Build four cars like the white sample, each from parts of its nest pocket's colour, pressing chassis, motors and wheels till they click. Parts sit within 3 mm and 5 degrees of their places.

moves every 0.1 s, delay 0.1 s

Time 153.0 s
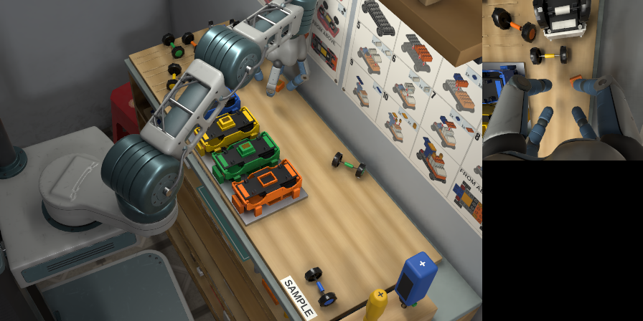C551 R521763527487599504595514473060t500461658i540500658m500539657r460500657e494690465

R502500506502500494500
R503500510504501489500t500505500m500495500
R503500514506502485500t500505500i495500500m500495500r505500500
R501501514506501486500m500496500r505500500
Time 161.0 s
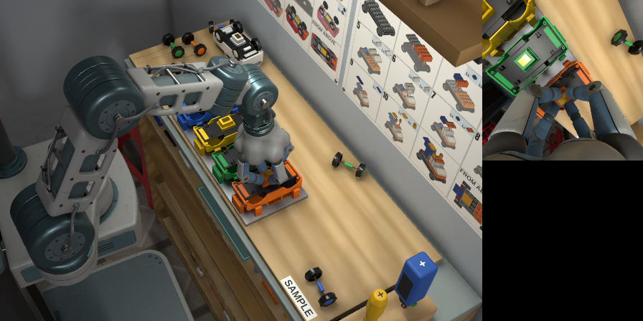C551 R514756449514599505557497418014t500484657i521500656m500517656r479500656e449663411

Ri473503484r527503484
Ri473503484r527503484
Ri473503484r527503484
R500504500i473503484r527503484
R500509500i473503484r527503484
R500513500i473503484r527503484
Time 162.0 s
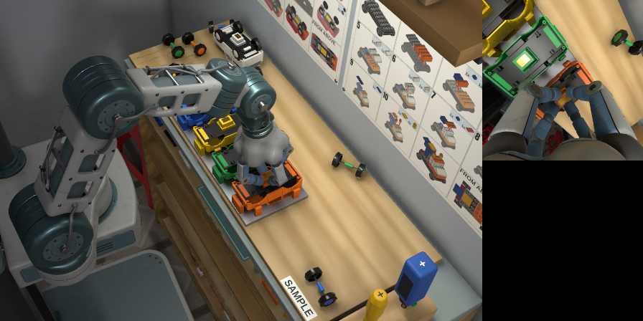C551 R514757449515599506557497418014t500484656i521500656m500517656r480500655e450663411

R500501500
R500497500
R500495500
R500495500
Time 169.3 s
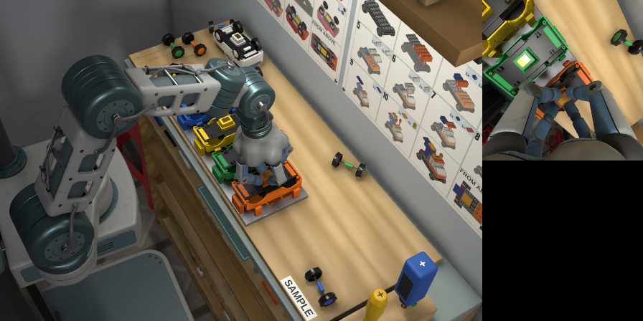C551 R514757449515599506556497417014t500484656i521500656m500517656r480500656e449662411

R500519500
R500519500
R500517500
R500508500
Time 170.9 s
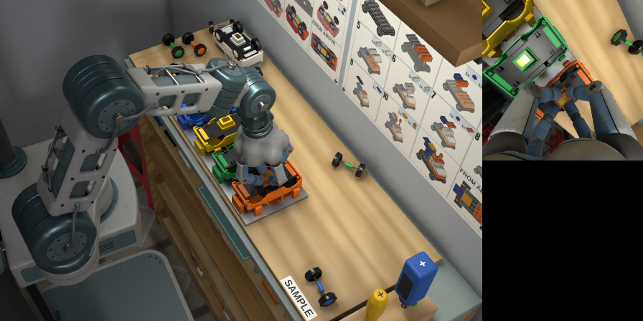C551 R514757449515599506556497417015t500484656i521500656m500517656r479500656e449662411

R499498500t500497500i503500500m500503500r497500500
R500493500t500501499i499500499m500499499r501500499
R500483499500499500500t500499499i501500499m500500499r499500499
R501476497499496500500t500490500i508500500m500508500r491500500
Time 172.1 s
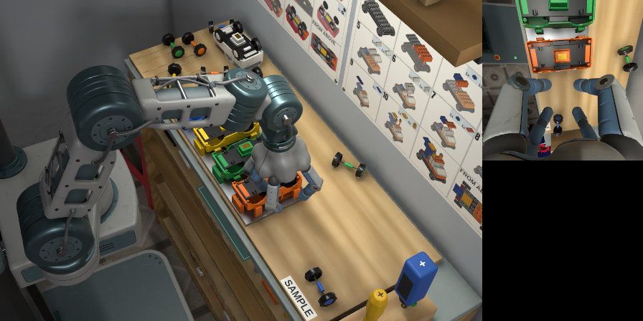C551 R522748430510599505596492474062t500459657i540500657m500540657r459500657e451661404

R516500465495462501500
R516500465495462501500
R516501465496462501500
R516500466497463501500e514509490
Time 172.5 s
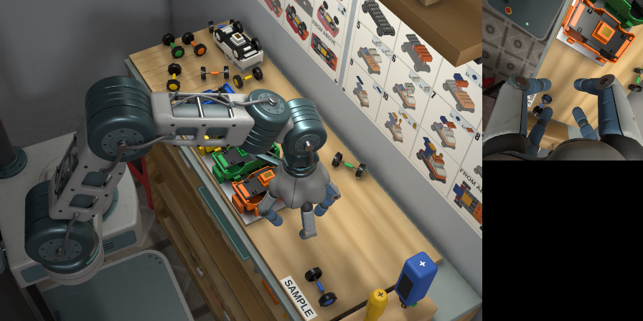C551 R529748415506600503595494530063t500459657i541500657m500541657r459500657e457662400

R516500465497463502500e514511490
R515500465497462502500
R515500468497464501500
R513501472498468501500
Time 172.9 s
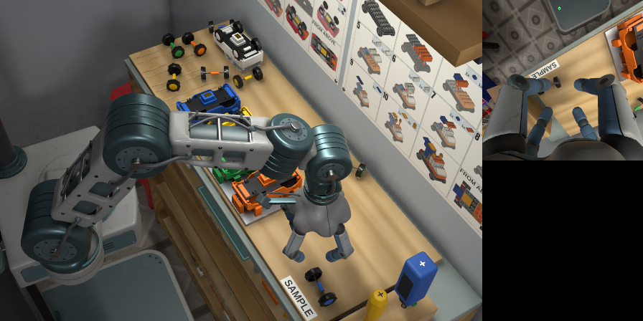C551 R536748400502600501566498575063t500459657i541500657m500541657r459500657e463666396

R510504478498476501500
R507508485499483501500
R504517492499491500500
R501525497499496500500
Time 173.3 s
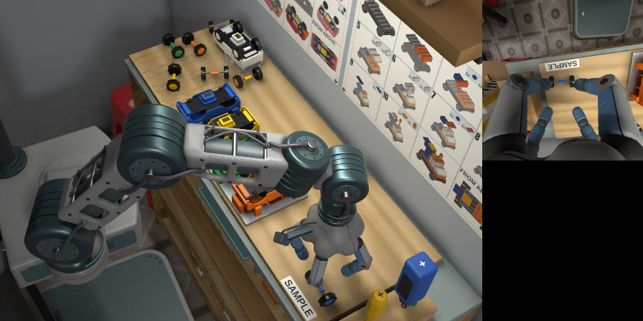C551 R540750392500600500538500592063t500459657i541500657m500541657r459500657e469669393

R500528500
R500525500e504509500
R500517500e502507500
R499508500e500504500
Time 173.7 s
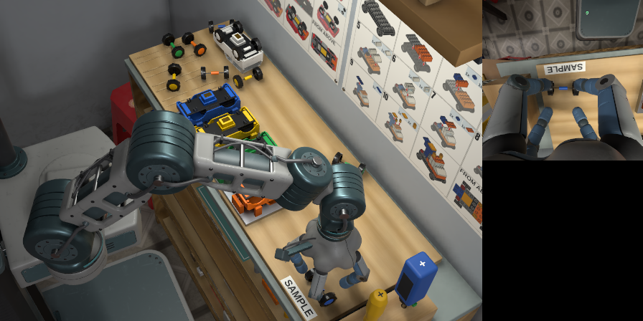C551 R540761391500600500536500593063t500459657i541500657m500541657r459500657e471672393

R500502501
hold
hold
R500505501
R500510501501501500500
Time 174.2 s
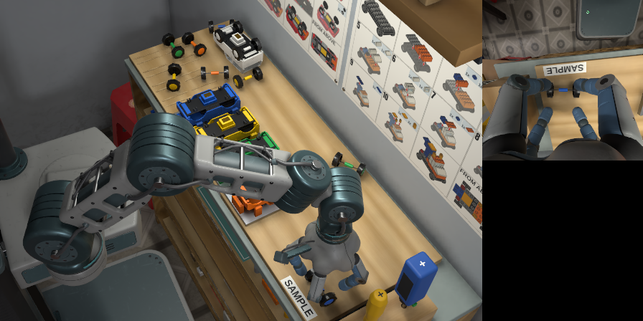C551 R540762391500600500537500593063t500459657i541500657m500541657r459500657e471673393

R500514501
R500516500
R500513501
R500508501
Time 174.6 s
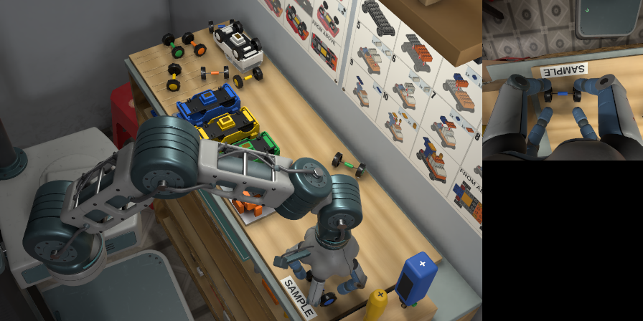C551 R540768392500600500537500593063t500459657i541500657m500541657r459500657e473675392

hold
R499501500
Rt500505500i496500500m500496500r504500500
R500500500
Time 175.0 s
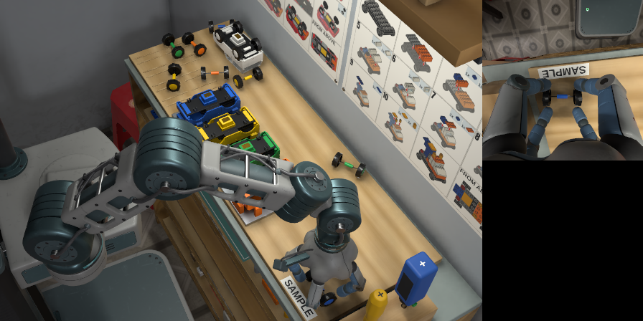C551 R540770392500600500537500593063t500459657i541500657m500541657r459500657e473676392

Ri496500500m500496500r504500500
Rt500504500i496500500m500496500r504500500
Rt500504500i496500500m500496500r504500500
Rt500504500i496500500m500496500r504500500
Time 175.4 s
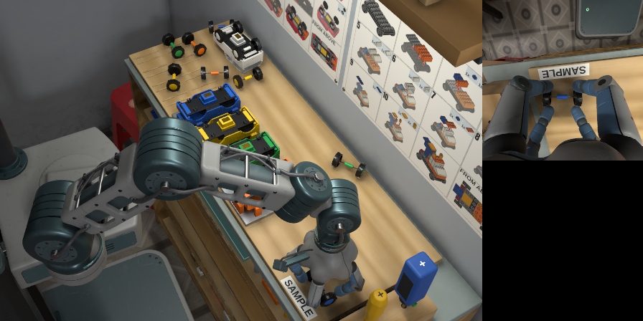C551 R540770392500600500537500593053t500464657i537500657m500536657r464500657e473676392

Rt500499500i496500500m500501500r499500500
R500501500t500503499i497500499m500496499r504500499
Rt500504498i495500498m500494498r507500498
hold
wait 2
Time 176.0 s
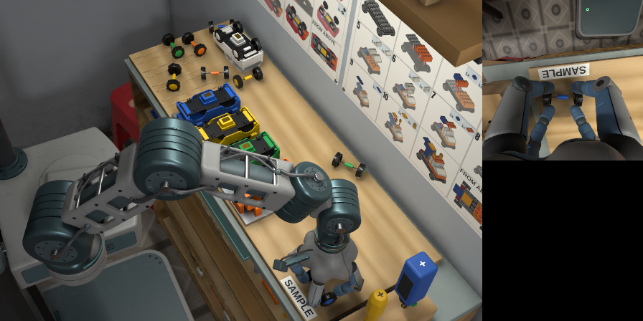C551 R540770392500600500537500593049t500466657i534500657m500534657r465500657e474676392

R499497500
R499492501
R496480506
R492469514
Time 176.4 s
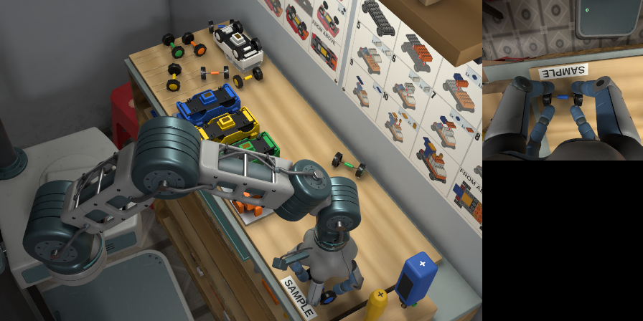C551 R539768392500600500537500593049t500466657i534500657m500534657r465500657e473675392

R485460525500499500500
R480458535
R474464543500499500500
R470474548500498500500
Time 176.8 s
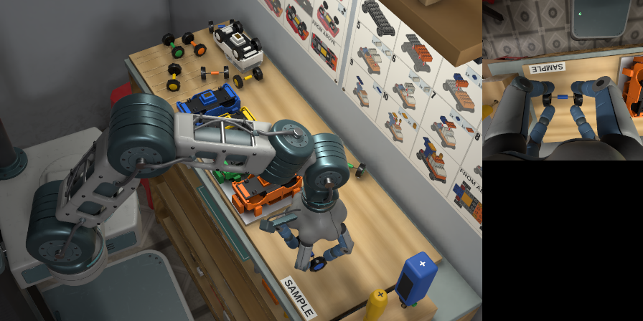C551 R532751404501600500537499593049t500466657i534500657m500534657r465500657e464667396

R469486551e474489514
R469494551e480494514
R469499551501499501500e483495513
R470501551501498501500
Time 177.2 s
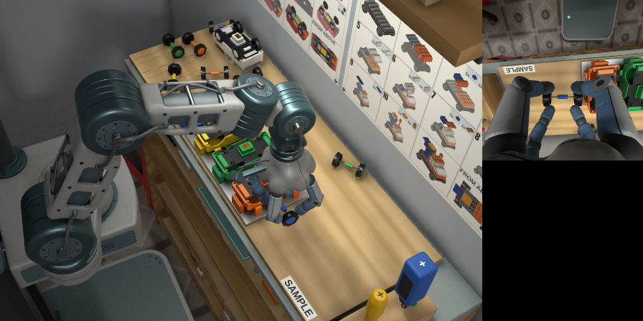C551 R519746425501600500535500594049t500466657i534500657m500534657r465500657e453662402

R469500551501498500500
R469500551501498500500
R469500551
R470500550500499500500
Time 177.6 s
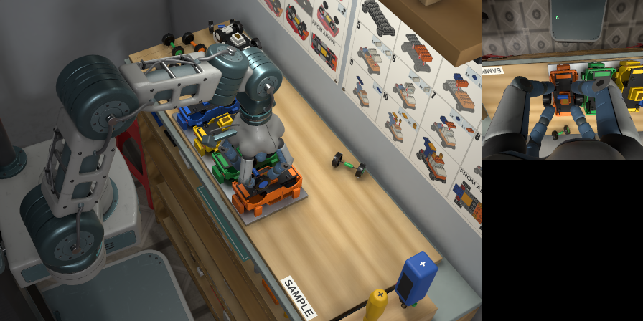C551 R506746447502600501532499595049t500467657i534500657m500534657r465500657e448659408

R470500550500498500500
R469500551
R470500551501498500500e509496517
R470500550e512496519
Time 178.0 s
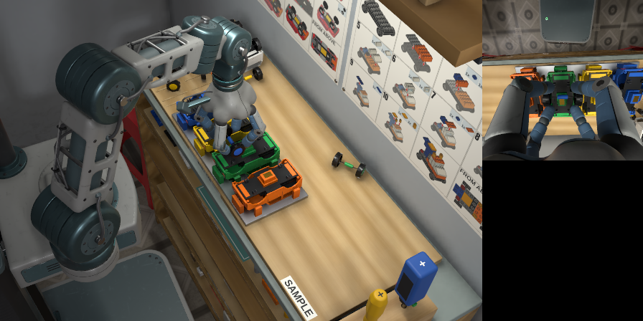C551 R493746469502600500531499595049t500467657i534500657m500534657r465500657e448659415

R470500550e512499523
R469500550500499500500e511502527
R470500548500498500500e511502529
R474500544
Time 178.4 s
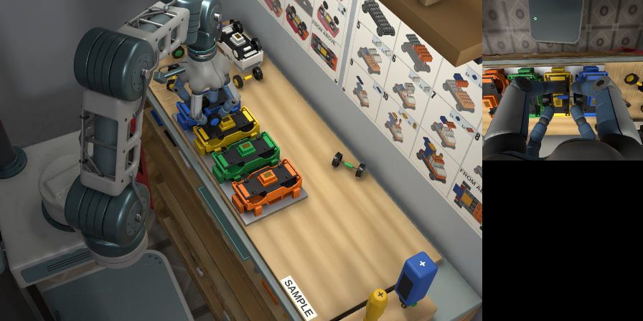C551 R480746490503600500529499596049t500467657i534500657m500534657r465500657e452658424

R480500534501499501500
R485500524501499500500
R492501513501499500500
R497504505
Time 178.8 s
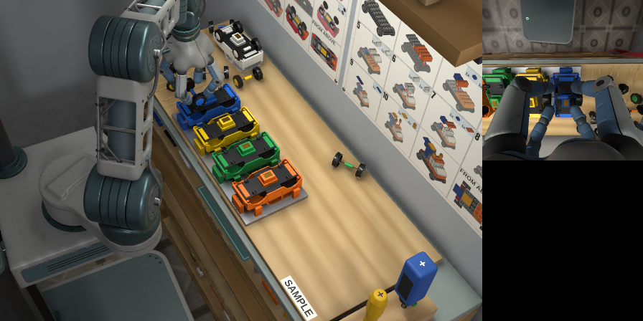C551 R472746503503600501527499596049t500467657i534500657m500534657r465500657e455659435

R500510501
R500515499
R500514500
R500509500
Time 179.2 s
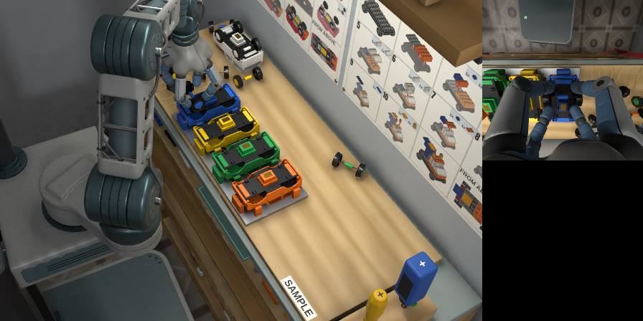C551 R471751504502600501527498596049t500467657i534500657m500534657r465500657e455660437

hold
hold
hold
R500503500
R500506501
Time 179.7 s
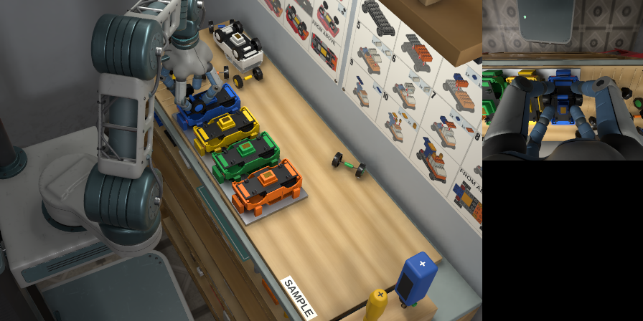C551 R471752504502600501527498596049t500467657i534500657m500534657r465500657e455661437

R499508501
R499509500
R500509500
R501508500
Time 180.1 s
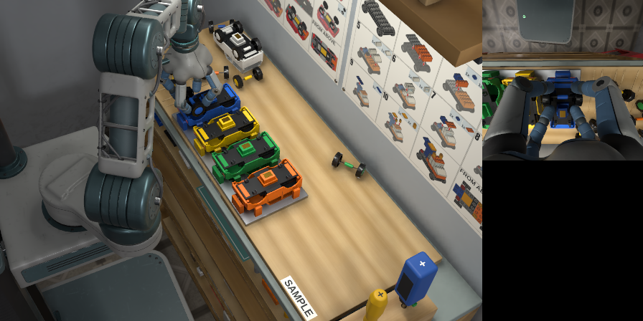C551 R471755504502600501527498596049t500467657i534500657m500534657r465500657e456661439

R500509500
R500511500
R500513500
R500517499
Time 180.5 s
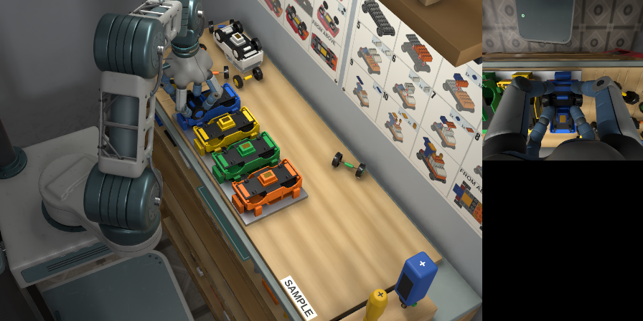C551 R471758504502600502527498596048t500466656i534500657m500534657r466500657e456662440

R500517499
R500514499
R500506499
R500497499
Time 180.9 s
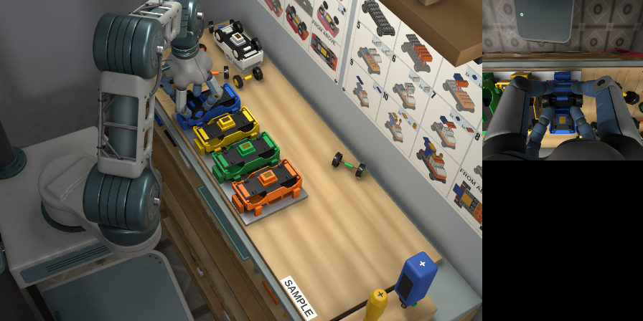C551 R471759504503600502527497596048t500466656i534500656m500534656r466500657e456662440

R500494499
R500493499
hold
R500498500
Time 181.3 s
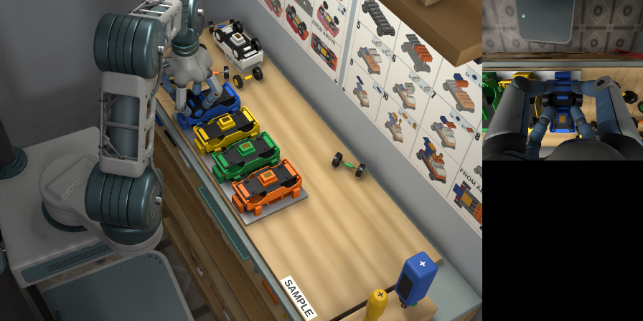C551 R471757504502600502527498596049t500466657i534500657m500534657r466500657e456661439

R500499500
hold
hold
hold
R500504500t500504499i494500498m500494498r507500497
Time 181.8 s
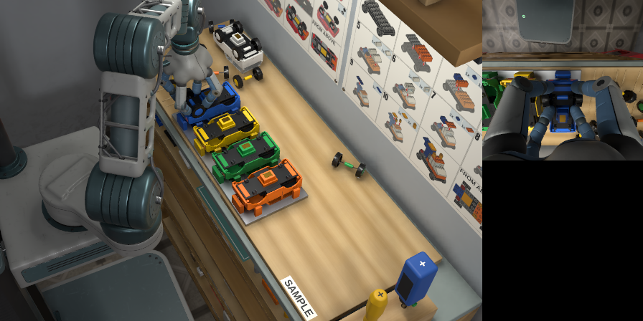C551 R471756504502600501527498596049t500466657i534500657m500534657r466500657e456661439

R500507500i495500499m500495499r505500499
R500506499t500501500i498500500m500498500r502500500
R501502500t500499500i501500500m500501500r499500500
R500496500t500497500i503500500m500503500r497500500
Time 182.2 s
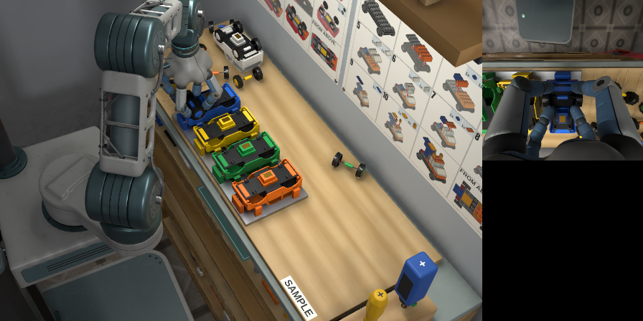C551 R471758504502600501527498596049t500466657i535500657m500534657r465500658e456662440

R500491500t500499500i501500500m500501500r499500500
R499481502500501500500t500498500i502500500m500502500r498500500
R498475506500503500500t500496500i503500500m500504500r496500500e497499497
R494480517500507500500i504500500
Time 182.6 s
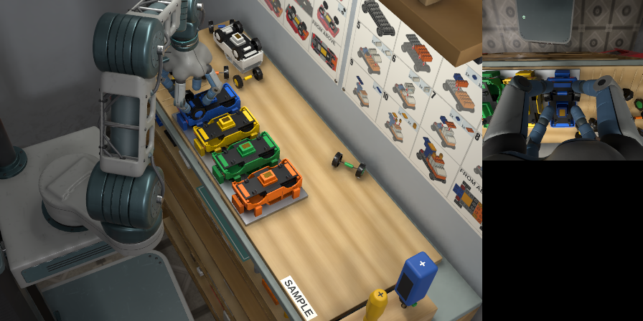C551 R471752505502600501528498596054t500463657i537500657m500536657r463500657e456661438

R489489527500511501500t500497500m500504500r497500500
R485497541500515501500
R481499550500519501500t500499501r499500500
R479500552500520501500
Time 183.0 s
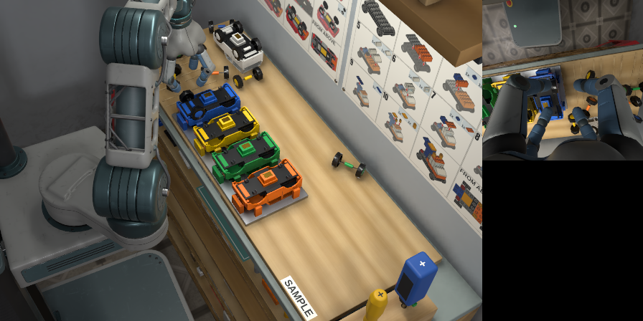C551 R466748518501600501545498589062t500460657i540500657m500541657r460500658e456663446

R480501550500519501500
R484503540500516501500
R489507529500511501500i501500501e500515527
R494515516501506500500e498513516
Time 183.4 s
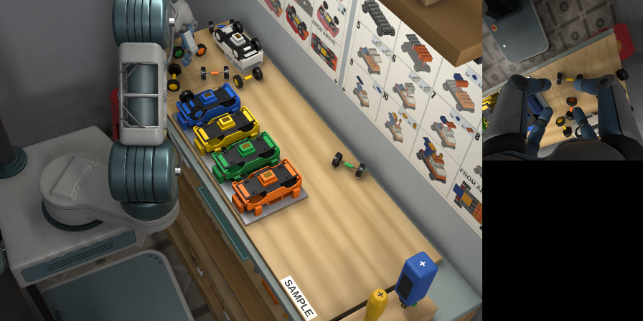C551 R458749537500600499567500575063t500459658i540500657m500541657r459500658e457670465

R498523507501503500500
R499527502
R500527500
R500519499
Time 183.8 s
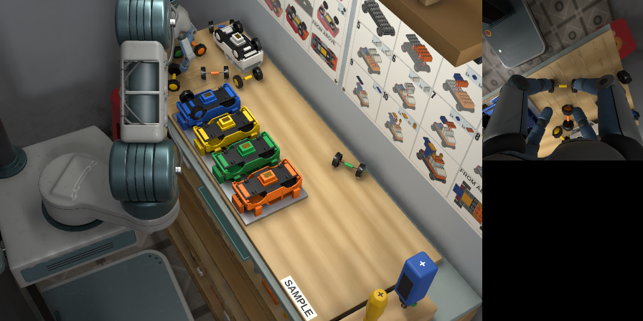C551 R457759540500600500570500572063t500459658i541500658m500541657r459500658e457675470

R500509499
R500503499
R500501500
hold
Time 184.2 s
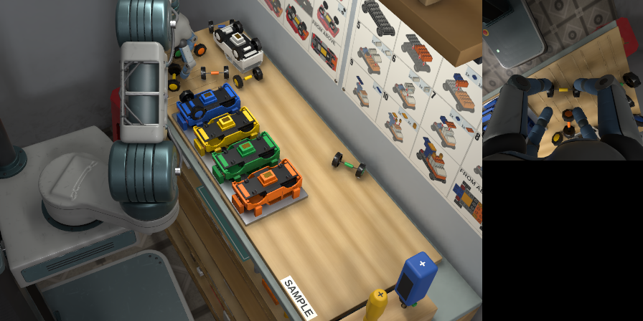C551 R457762540500600500570500572063t500459658i541500658m500541657r459500658e457676471

hold
R500504500
R500509501
R500514501
R500516500
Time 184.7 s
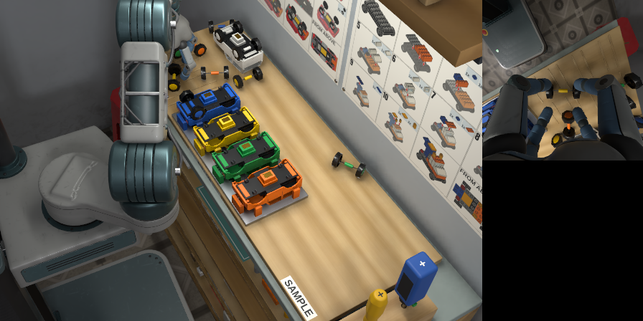C551 R457764540500600500570500572063t500459658i541500658m500541657r459500658e457677472

R500513500
R500508500
hold
R500501500
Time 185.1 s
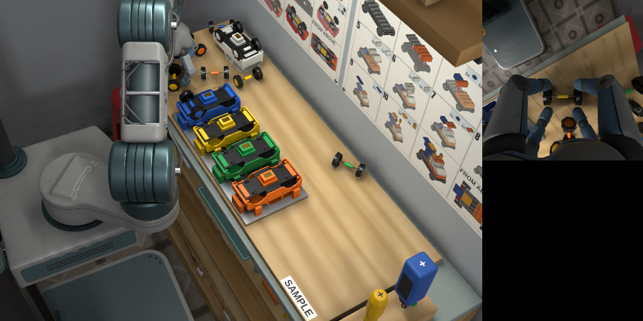C551 R457770540500600500570500572063t500459658i541500658m500541657r459500658e457679473

Rt500506500i494500500m500496501r505500500
hold
Rt500506500i494500500m500495500r505500500
Rt500506500i494500500m500494500r505500500
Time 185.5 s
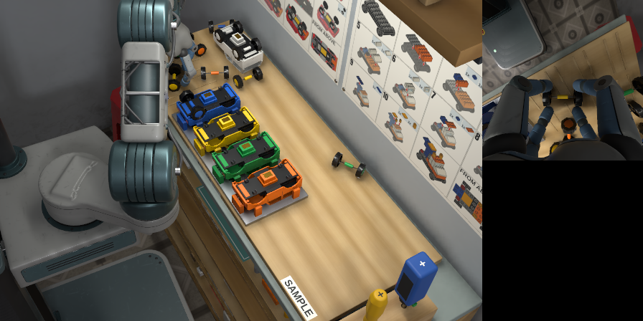C551 R457770541500600500570500572056t500463658i538500658m500539658r462500658e457679473

Rt500501500i494500500m500494500r501500500
Rt500502499i498500499m500498499r502500499
Rt500505498i494500498m500494498r507500498
Rt500506498i493500497m500493497r508500497
hold
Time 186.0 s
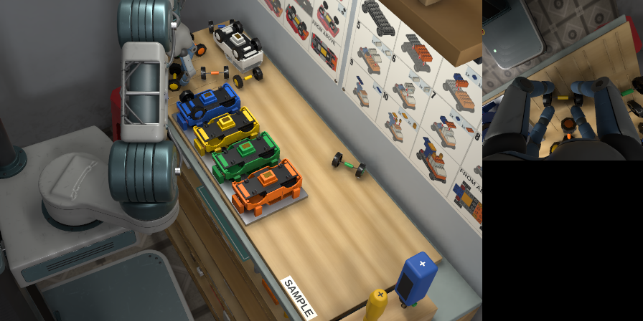C551 R457770540500600500570500572050t500467658i534500658m500536658r465500658e457679473

Rr507500498
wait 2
R500496499
R500491498500499500500
R503478492500498500500
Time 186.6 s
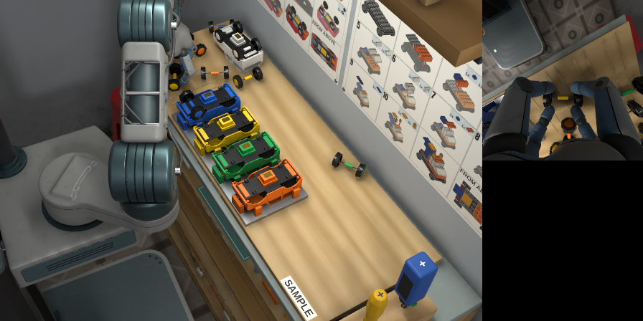C551 R457769540500600500570500572049t500467657i533500657m500535657r465500657e457678473

R508466484500496499500
R514457470500492499500e500480465
R519455458500489500500e501477454
R523459449500487500500
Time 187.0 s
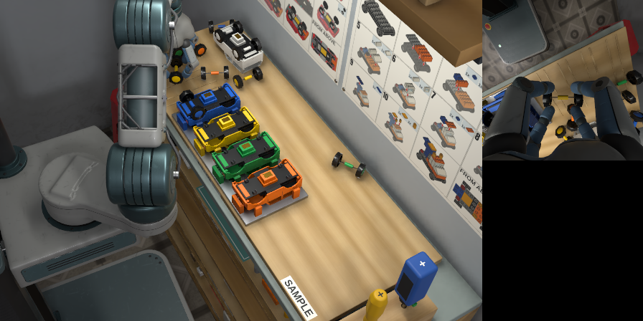C551 R460757534501600501564499576049t500467657i533500657m500535657r465500657e457672464

R525467445499486499500
R526480443499486499500
R526491443499486499500
R525498444499486500500
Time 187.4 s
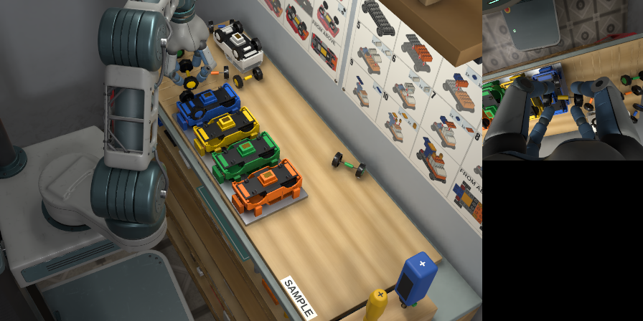C551 R470743511502600502548498588049t500467657i533500657m500535657r465500657e456661441

R524500447499486500500
R520500457499489499500
R514501468499492499500
R508506482
